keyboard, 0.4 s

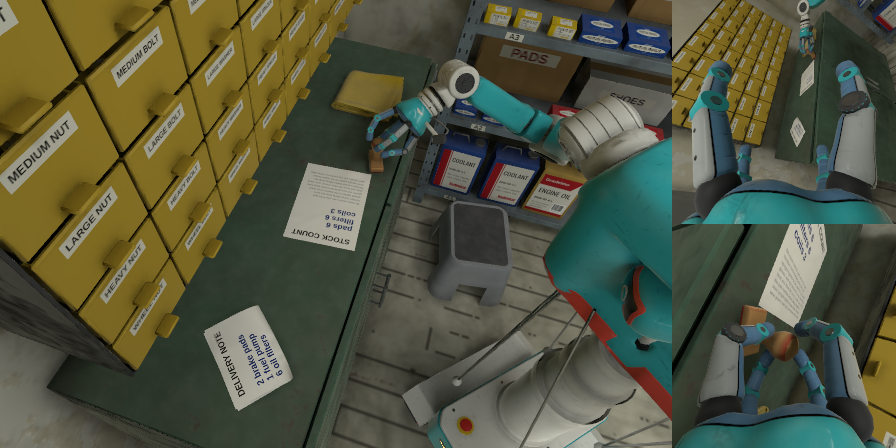R 124 685 710, -74 57 -36, -68 -59 44, 34, tips 0 -23 123, 24 0 123, 0 24 123, -25 0 123. L 248 501 -1, -26 7 96, 92 32 23, 126, tips 0 73 123, 73 0 123, 0 -73 123, -73 0 123. Camera 1545, 4 81 58, 100 -4 0

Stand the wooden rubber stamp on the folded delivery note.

R> x19 thumb 0 1 0 index -6 0 0 ring -1 0 0
